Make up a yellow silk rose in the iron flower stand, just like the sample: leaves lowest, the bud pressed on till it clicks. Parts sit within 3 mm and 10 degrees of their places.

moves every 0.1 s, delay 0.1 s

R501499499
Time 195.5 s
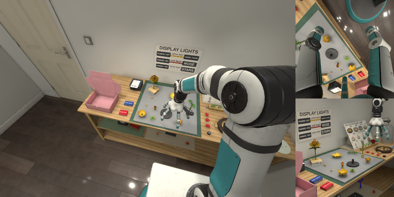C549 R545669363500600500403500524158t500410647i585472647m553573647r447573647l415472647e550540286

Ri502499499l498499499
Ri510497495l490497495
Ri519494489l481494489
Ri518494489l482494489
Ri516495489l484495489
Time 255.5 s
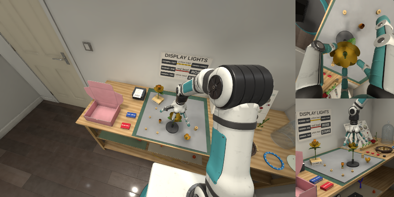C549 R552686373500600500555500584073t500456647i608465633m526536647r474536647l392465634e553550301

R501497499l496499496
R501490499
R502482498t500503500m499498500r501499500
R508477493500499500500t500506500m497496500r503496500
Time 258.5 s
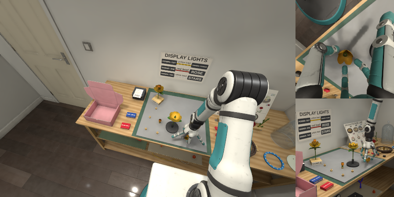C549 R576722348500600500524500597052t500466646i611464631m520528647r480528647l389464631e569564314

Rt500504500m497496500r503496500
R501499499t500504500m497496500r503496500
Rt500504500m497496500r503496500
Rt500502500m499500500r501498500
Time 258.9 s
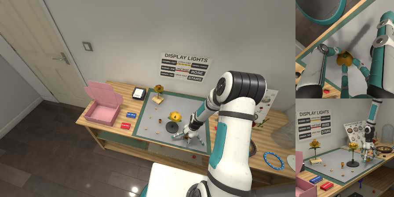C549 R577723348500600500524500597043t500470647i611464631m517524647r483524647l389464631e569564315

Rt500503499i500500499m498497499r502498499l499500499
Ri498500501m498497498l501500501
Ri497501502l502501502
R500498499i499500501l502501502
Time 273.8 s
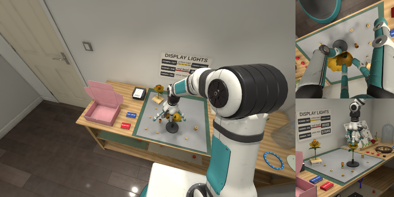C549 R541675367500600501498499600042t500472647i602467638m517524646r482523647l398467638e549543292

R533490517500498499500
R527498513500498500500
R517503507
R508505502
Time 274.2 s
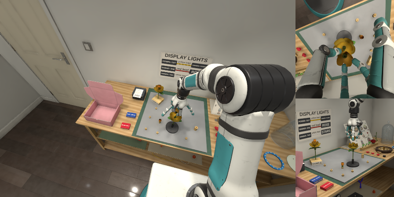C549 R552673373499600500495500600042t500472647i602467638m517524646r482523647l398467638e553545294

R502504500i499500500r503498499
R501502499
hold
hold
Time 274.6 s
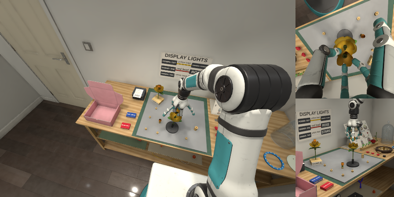C549 R553674374500600501495499600042t500472647i601467638m518524646r483524647l398467638e553545295

hold
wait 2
R498507497
R497514495
R498513496
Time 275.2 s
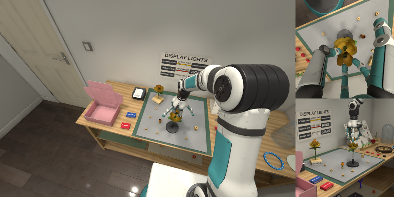C549 R552678373500600500495500600042t500472647i601467638m518524646r483524647l398467638e553546297

R500508498
R501506498
R501505499
R500503499
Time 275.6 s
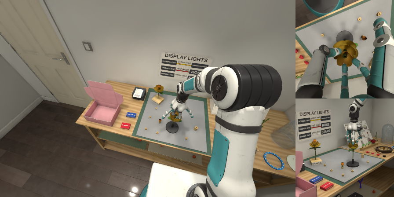C549 R552681373500600500495500600042t500472647i601467638m518524646r483524647l398467638e553548299

hold
hold
hold
hold
R501503499
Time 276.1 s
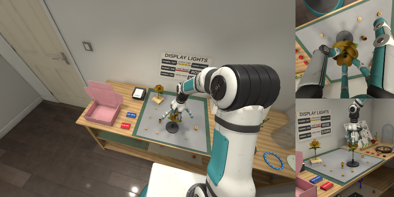C549 R552682373500600501495499600042t500472647i601467638m518524646r483524647l398467638e553548299

R502507499
R502507499
R501505499t500502499m498499500r501498499
Rt500501500m499500500r500499500
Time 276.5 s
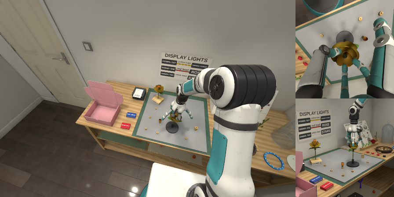C549 R552685373500600500495500600042t500472647i601467638m518524646r483524647l398467638e553549301

Rt500499500m501500500r500501500
Rm501500500r500501500
Rt500499500m501501500r500501500
Rt500499500r499501500
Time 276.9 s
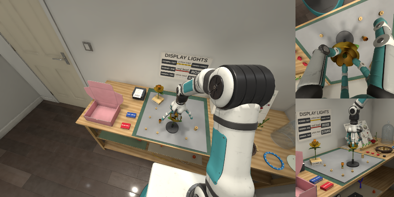C549 R552685373500600501495499600044t500471647i601467638m519525647r482525647l398467638e553549301

Rt500497500m502503500r498503500
Rt500494500i504499498m503504500r497504500l496499497
Ri507498495m502503500l493497495
Ri508498494l492497494
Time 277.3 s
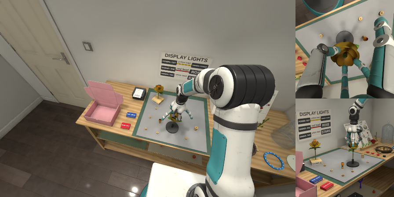C549 R552685373500600501495499600053t500466647i605466636m521528647r480528647l395466636e553549301

Ri506498494l493498495
Ri505499496l496499496
Ri503499497
Rl497499497
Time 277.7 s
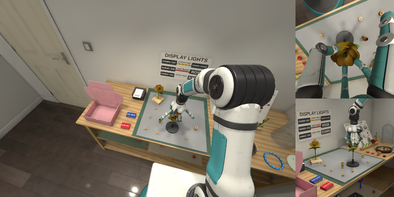C549 R552685373500600501495499600055t500465647i612464630m521528647r479529647l391465632e553549301

Rl498499498
hold
Rl496499496
R501497499i501500500l496499496
R501489499
R500480499t500503500m498498500r502497500l497499497
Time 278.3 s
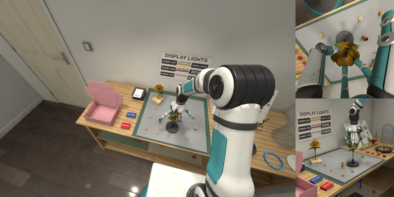C549 R552684373500600501495499600055t500465647i613463629m521528647r479529647l390464632e553548299

R498474500500499500500t500506500m496496500r503495500
R494474504500497500500t500506500m496496500r503495500
R482486512500494500500t500506500m496495500r504495500
R471501520500490500500t500502499m499498499r501498499l498499498
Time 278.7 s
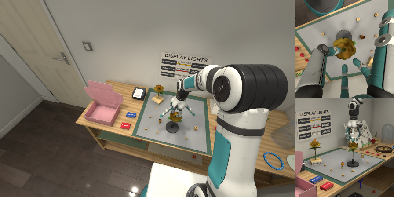C549 R550674375500600501492499600044t500471647i613464629m518525647r482525647l389464631e551546297

R467517524499488500500t500510496i498500501m495493497r506492497l499500499
R467528524500487500500t500502500i499500500m499498500r501498500l498499498
R470537521501487500500t500505498i499500501m497496498r503496498l499499499
R474542516501488501500t500510495i496501503m494492496r506492495l501500501
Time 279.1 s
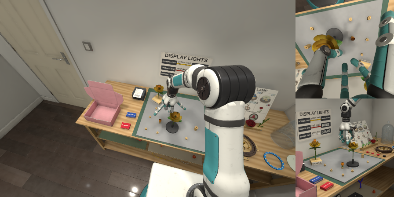C549 R535683385500600500474500596033t500477645i611464630m515520646r485520646l390464631e544557309

R479544509500490501500t500497501i501500499m501501501r499501501l498499498
R484543501501493500500
R493537490501498500500t500492504
R502529482
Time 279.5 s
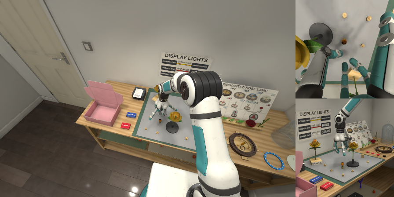C549 R526703388501600500461500592033t500475646i612464630m514520646r486519646l388463630e540568318

R504520485501501501500
R503513492
R502506497500501500500
R501502499
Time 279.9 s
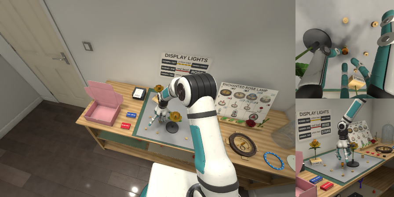C549 R527711383500600500463500593036t500474647i612464629m515521647r485521647l388463629e540570319

hold
hold
hold
R500504500
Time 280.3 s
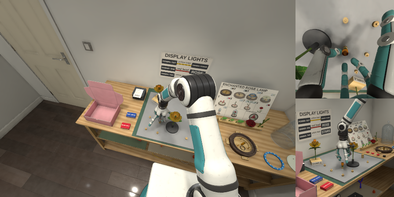C549 R527712384500600500463500593036t500474647i612464629m515521647r485521647l387463629e540570319

R500509502
R500513502
R500513500t500502500m499499500r501498500
R500511499t500505500m497496500r503496500
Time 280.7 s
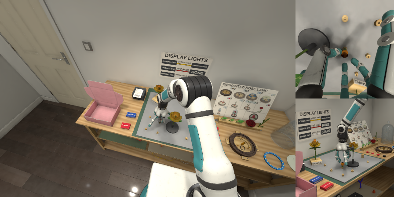C549 R527717384500600500463500593035t500474647i612464629m515521647r485520647l387463629e539574322

R501507499t500505500
R501504498t500505500m497496500r504496500
Rt500505500m497496500r504496500
Rt500505500m497496500r503495500
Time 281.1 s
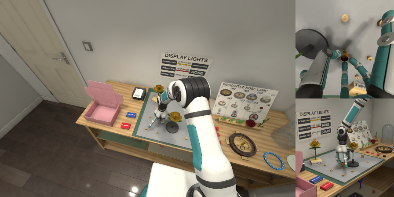C549 R527720384500600500463500593023t500481647i612464629m512516647r489516647l387463629e539576323

Rt500505500m497496500r503495500
Rt500502499m499499499r501498499
Rt500505496i499500502m497496497r503496496l501501501
Rt500508495i496501503m496494496r505493495l504502504
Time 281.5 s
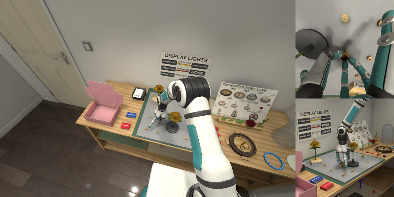C549 R527720384500600500463500593020t500482647i613464629m511515647r490514647l388463630e539576323

Rt500510495i494502505m495494496l507502506
R501497499i494502505l506502505
R501491499t500509496i494502505r505493496l506502505
R500482500t500508496i494502505l506502505
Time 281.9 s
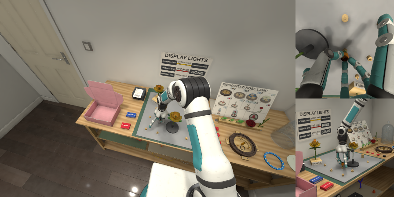C549 R527718384500600500463500593019t500483647i606466635m510515647r490514647l395466636e539575322

R499471504500499500500i494502504m496493496l506502505
R499462508500497500500i494502504l504501503
R504455508500497500500i493502504
R511451506500497500500i493502504m496494496
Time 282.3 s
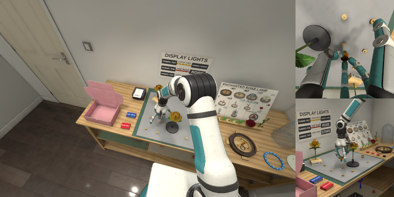C549 R527703387500600500460500592019t500483647i598468640m511514646r490514647l400467640e540567317

R517450500i493502504
R521452493500499500500
R524454487500500500500i495502503
R527457482500501500500
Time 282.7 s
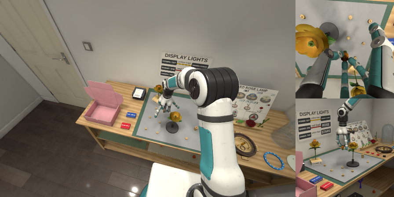C549 R536681386500600501458499591019t500483647i592470644m511515646r490514647l400467640e546554306

R529462477500502500500
R530469475499503500500
R528484476499503500500
R523499480
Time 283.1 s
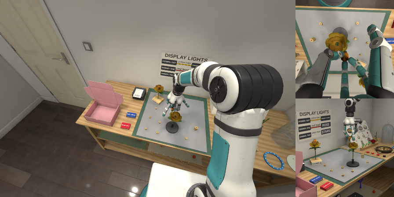C549 R548669376499600501462499592019t500483647i589471645m511515646r490514647l400467640e551545294

R514507488500501500500
R507509494
R503506497
R501502498
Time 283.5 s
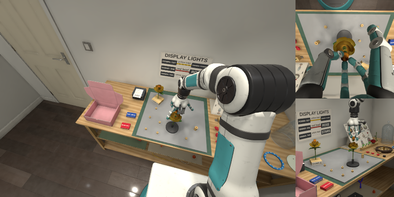C549 R552672373499600500463499593019t500483647i589471645m511515646r490514647l400467640e553544293

hold
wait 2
Rm496494497r506494496
hold
hold
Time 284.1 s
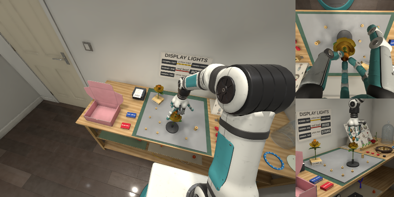C549 R552672373500600500463499593019t500483647i589471645m511515646r490514647l400467640e553544294

R502505499
R502512500
R502511500
R501508499
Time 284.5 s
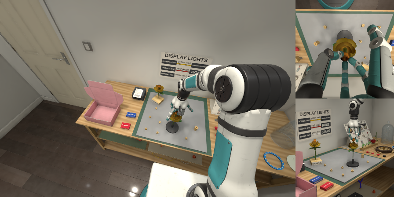C549 R552676373500600500463500593019t500483647i589471645m511515646r491515647l400467640e553546296

R501505498
R501504499
R501502499
hold
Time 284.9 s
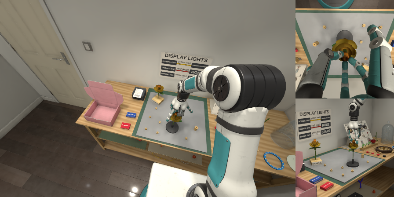C549 R552679373500600500463499593019t500483647i589471645m511515646r491515647l400467640e553547297

hold
hold
R501502499t500510494i501500499m494493495r506491494
R501505499t500516490i502499499m490488492r509487491l499500499
R500506498t500518489i501499499m489487491r510485490
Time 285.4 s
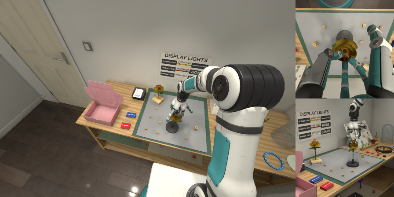C549 R552680373500600500463499593018t500484646i590471645m511514646r491514646l400467640e553547298

R500506498l500501500
R501508498i499500500l499500499
R501511498
R501513497
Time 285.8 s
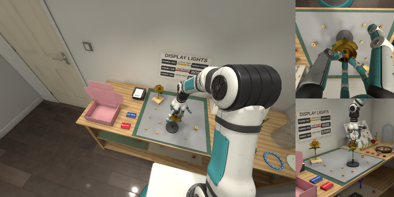C549 R552681374500600501463499593017t500484645i589471644m510515646r491514646l404469643e553548299

R501514497
R501514497
hold
hold
R501509496
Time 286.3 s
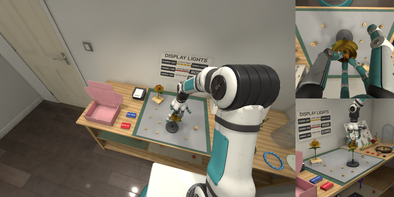C548 R552681374500600502463498593017t500485645i589471645m510515646r490514646l405470643e553548300

R501504496
R501500497
R501496498
R501492498
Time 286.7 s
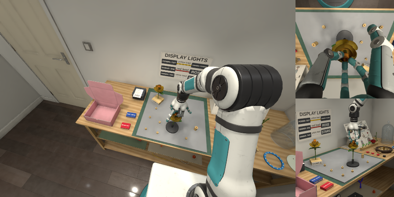C549 R552680373500600501463499593018t500484646i589471645m510515646r490514646l405470643e553547298

R501491498
R501494498
hold
R500499499
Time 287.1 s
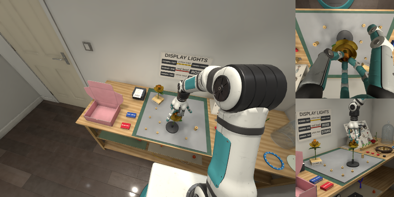C549 R552678373500600501463499593018t500484646i589471645m510515646r490514646l405470643e553546297

hold
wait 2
R501501499
R502504499
R502504499t500518489i500500501m491486491
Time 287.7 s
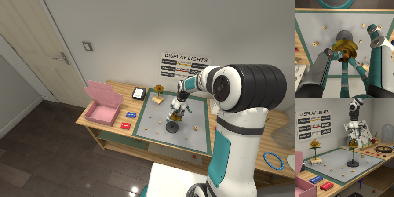C549 R552678373500600501463499593018t500484646i589471645m510515646r490514646l405470643e553547297

R501503499t500514492m493489493r508489493l496498497
Rt500505498i499500500m497496498r503496498l499499499
R501500498t500499500i499500500m500501500r499500500l499500500
Rr500501500
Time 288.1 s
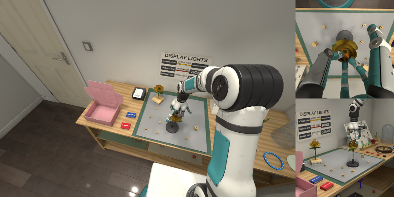C549 R552680373500600500463499593019t500483646i589471645m510515646r490514647l406470644e553547298

Rt500500499r500501499l498500499
Rt500500499m500501499r500501499
Rt500497500i505499497m502503500r498503500l497499498
Rt500496500r497504500l497499498
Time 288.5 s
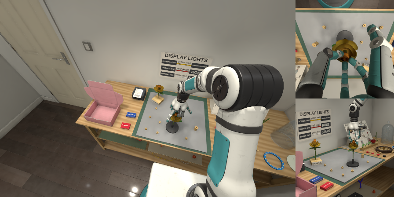C549 R553680373500600500463499593022t500481646i589471645m511516646r489516646l404469643e553547298

Rt500497500i506498497m502502500r498502500l496498497
Ri512496493r499501500l491497493
Ri514496491m501500500l492497494
Ri514496490l488496490
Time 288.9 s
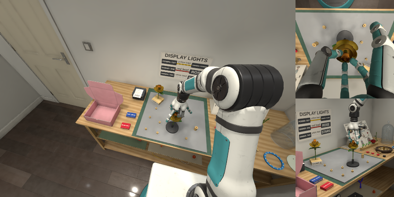C549 R553680373500600500463499593029t500478646i599468639m513519646r487518646l402468641e553547298

Rt500499500i510497493l490497492
hold
Ri503499497l495498496
R500498499
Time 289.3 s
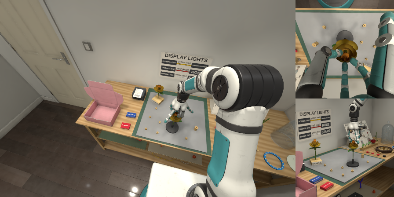C549 R553680373500600500463499593030t500477646i612464630m513519646r487518646l394466636e553547298

R500490499l496498497
R501480498t500497500m502502500r498502500l496499496
R501473493t500494500m504505500r496505500
R501471486t500491500m505508500r494508500l496499496
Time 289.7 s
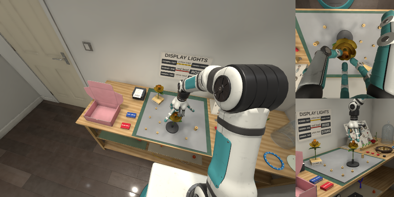C549 R553674372500600501463499593032t500476646i612464629m514519646r486519646l392465634e553544293

R500474477t500490500m506509500r493509500l495498495
R500478470t500489500m507509500r493510500
R500480469t500489500m507509500r493509500
R500481472l498499498
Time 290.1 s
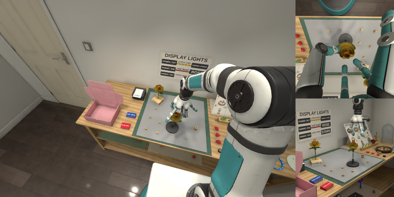C549 R552663362500600501463499593057t500463646i612464629m521529646r478530646l391465633e553537279

R500485481l498499498
R501489490r499502500
R501494496
R501497499l496499496
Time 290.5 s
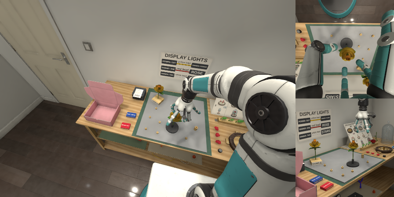C549 R552658356500600501463499593069t500457646i612464629m525534646r475534646l392464633e553535272

hold
hold
hold
hold
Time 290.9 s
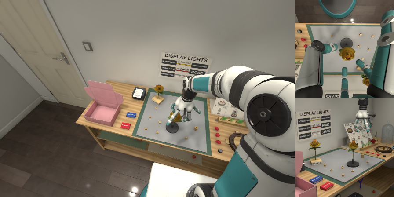C549 R552657356500600501463499593070t500457646i612464629m525534646r475535646l392465633e553535272

hold
hold
hold
hold
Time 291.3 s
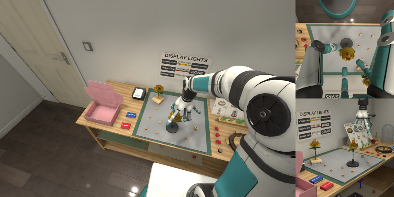C549 R552657356500600500463499593070t500457646i612464629m525534646r475535646l392465633e553535272

hold
hold
hold
hold
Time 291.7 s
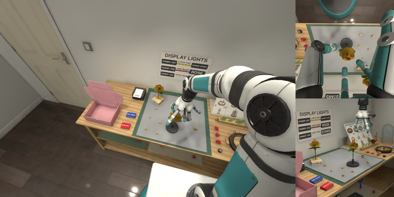C549 R552657356500600500463499593070t500457646i612464629m525534646r475535646l392465633e553535272

done
